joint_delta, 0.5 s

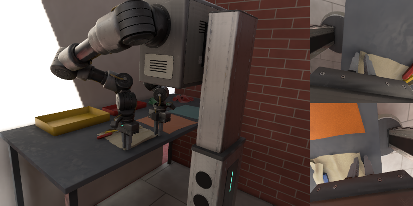R joints 71 6 -125 126 -68 -39 118, 257 -107 20, 1 5 -100, -100 0 -1, 16. L joints 71 7 -125 127 -68 -39 117, 257 112 20, 1 -5 -100, 100 0 1, 15. Torso joints 805. Base. Camera -392 718 448, 62 -75 -25, -76 -64 4

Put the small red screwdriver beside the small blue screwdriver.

R540484514572471519584522 L544480509567476527583522 B500500500
